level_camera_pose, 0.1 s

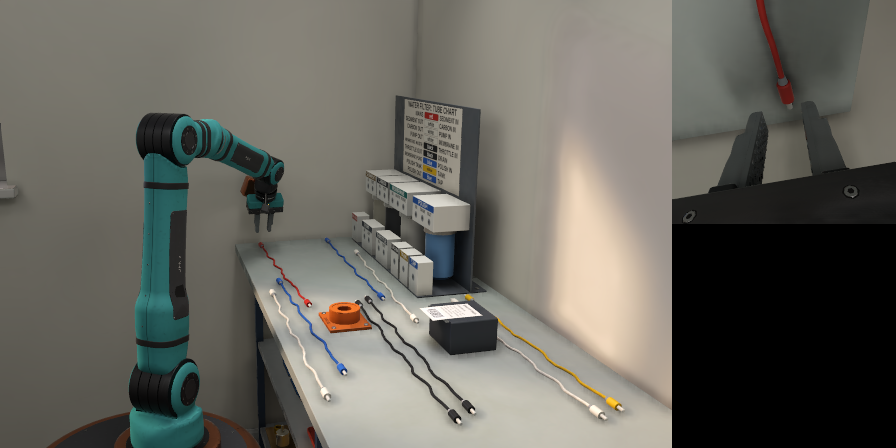R -237 549 2214, -12 92 37, -95 0 -31, 29. Camera 623, 0 24 97, 100 0 0
R441637804488592537405500469029

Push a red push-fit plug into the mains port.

R441639804485586548405500469029
